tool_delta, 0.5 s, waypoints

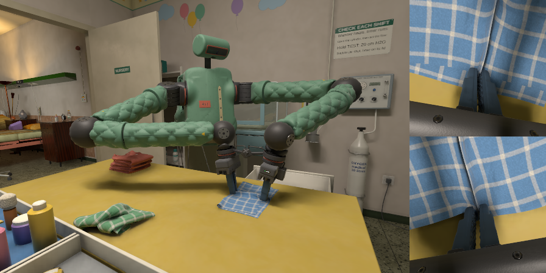R 96 308 705, 16 98 -10, -50 0 -87, 7. L 191 308 648, -17 98 9, 50 1 87, 4. Base. Camera 1143, 0 16 99, 100 2 0

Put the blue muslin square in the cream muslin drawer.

R502501492501500500499 L501501492499499499502 B500500500
